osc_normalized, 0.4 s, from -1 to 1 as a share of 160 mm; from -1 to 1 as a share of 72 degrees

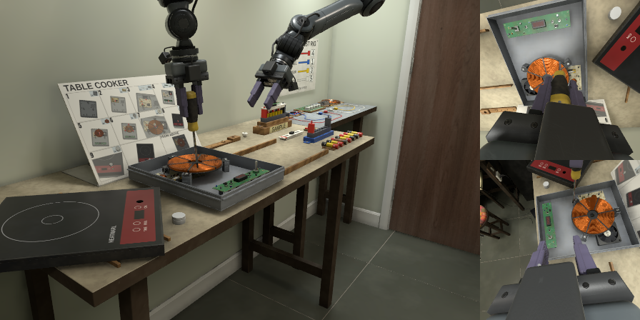R 366 120 1018, -1 71 -71, 100 1 0, 46. L 431 329 1013, -7 -6 -100, 31 95 -8, 30. Base. Camera -270 1019 1195, 59 -75 -30, -78 -62 2

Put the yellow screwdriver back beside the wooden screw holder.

[0.000, 0.000, 0.000, -0.003, 0.002, 0.001, 0.02, -0.067, -0.125, 0.005, -0.056, 0.075, 0.391, 1.00, 0.000, 0.000, 0.000]
